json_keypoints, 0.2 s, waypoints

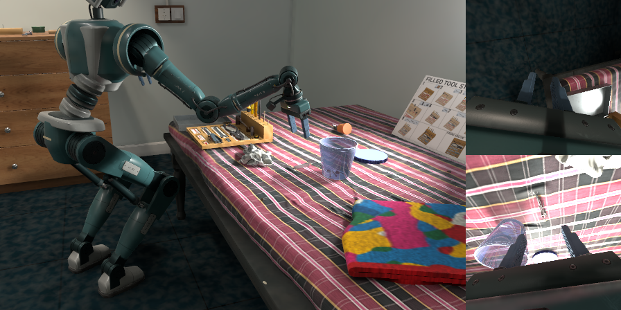R 366 -691 140, 28 -10 -96, 33 94 0, 64. L 459 314 182, 34 0 -94, 60 -77 22, 28. Base. Camera -864 -1469 575, 70 63 -34, 67 -75 0
{"right": {"points": [333.0, -678.7, 254.7, 352.1, -730.4, 140.0, 380.1, -650.9, 139.8]}, "left": {"points": [418.1, 313.2, 294.6, 473.9, 294.9, 187.2, 444.8, 332.3, 176.7]}, "base": [0.0, 0.0, 0.000]}

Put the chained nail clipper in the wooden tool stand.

{"right": {"points": [332.5, -677.5, 210.6, 351.7, -729.4, 96.1, 379.7, -650.0, 95.8]}, "left": {"points": [418.0, 313.3, 294.6, 473.8, 295.0, 187.2, 444.8, 332.4, 176.7]}}
